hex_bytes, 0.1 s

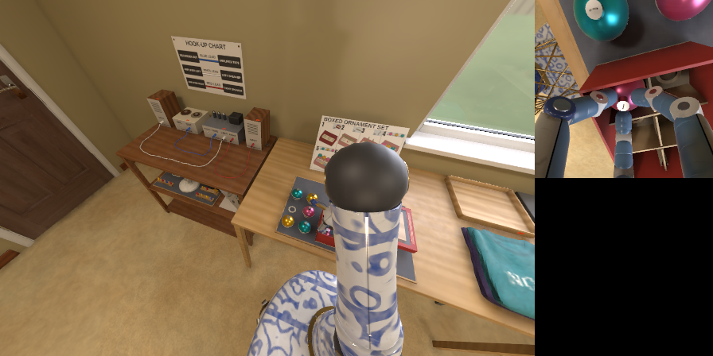R 244 679 317, -2 100 0, 91 2 41, 18, tips 0 -17 147, 15 9 146, -15 8 146. Base. Camera 760, 0 75 66, 100 0 0

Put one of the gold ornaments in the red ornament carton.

8077F37AF800800800DEF800800800800800800800800800800800800
